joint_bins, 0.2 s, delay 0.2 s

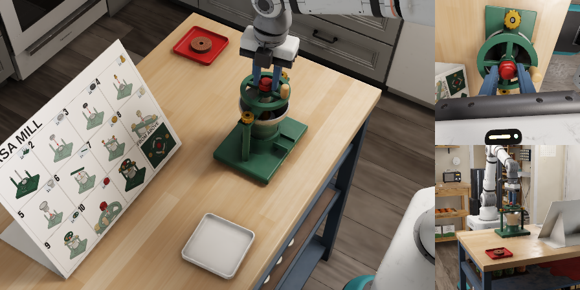R joints 2 11 100 0 68 -101, 535 -14 213, 1 0 -100, -99 -16 -1, 30. Torso joints 441. Base. Camera 142 834 1116, 33 -55 -77, -86 -52 0

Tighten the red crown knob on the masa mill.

129 128 128 129 129 211 41 128 128 128 128
